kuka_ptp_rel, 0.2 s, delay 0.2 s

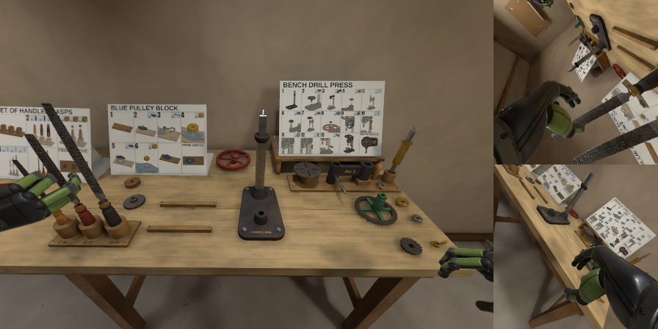R joints -20 38 67 127 94 -98 -29, 269 -420 117, 22 12 -97, 84 48 25, 48, tips 15 16 124, 24 78 125, 6 79 125, -10 41 65, -21 39 60. L joints 6 35 48 123 100 -75 -117, 421 379 262, 100 -1 -1, 1 100 -1, 36, tips 15 -22 124, 24 -72 126, 6 -72 125, -10 -40 66, -22 -39 59. Torso joints 329. Base. Camera 107 -2 516, 82 -1 -57, -2 -100 0

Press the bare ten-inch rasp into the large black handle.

R: GRIP(47.9)
L: PTP_REL {A1 -1.64, A2 -1.02, A3 3.68, A4 1.75, A5 2.06, A6 -1.75, A7 0.63}
L: GRIP(35.9)
